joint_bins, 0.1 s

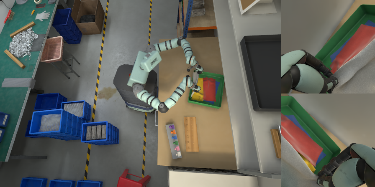R joints 121 57 -72 94 106 -101 96, 637 -99 159, 0 0 -100, 100 0 0, 0, tips 13 31 104, 18 40 105, 3 37 104. L joints 114 52 -61 94 105 -112 101, 632 84 160, 0 1 -100, -100 0 0, 0, tips 18 -40 102, 16 -50 104, 4 -32 102. Torso joints 94. Base. Camera 492 -734 1592, -22 32 -92, 95 27 -13

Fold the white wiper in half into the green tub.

127 128 128 129 127 128 129 0 128 128 128 128 128 128 128 128 128 127 128 128 129 127 129 129 0 128 128 128 128 128 128 128 128 128 128 128 128 128
